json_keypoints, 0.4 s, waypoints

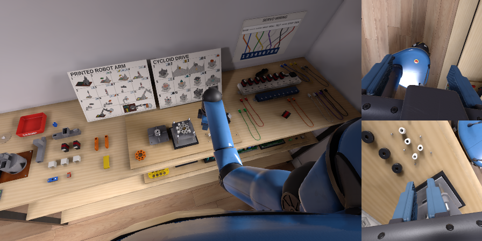R 523 -261 984, 0 0 -100, -90 43 -1, 20. L 102 548 1012, 0 1 -100, 100 -8 0, 94. Base. Head -15 57. Camera 98 -17 1758, 53 -14 -84, -26 -97 0
{"right": {"points": [522.0, -260.3, 1104.2, 540.6, -269.3, 984.3, 504.6, -251.9, 984.1]}, "left": {"points": [102.2, 547.0, 1132.2, 159.0, 543.6, 1012.1, 45.3, 552.1, 1012.2]}, "base": [0.0, 0.0, 0.000], "head": [-0.259, 0.993]}

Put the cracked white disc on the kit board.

{"right": {"points": [537.5, -180.9, 1108.3, 568.8, -205.2, 988.1, 506.1, -155.5, 988.4]}, "left": {"points": [102.8, 546.0, 1132.2, 159.6, 542.6, 1012.2, 46.0, 551.1, 1012.2]}, "base": [-0.2, -0.6, -0.001]}
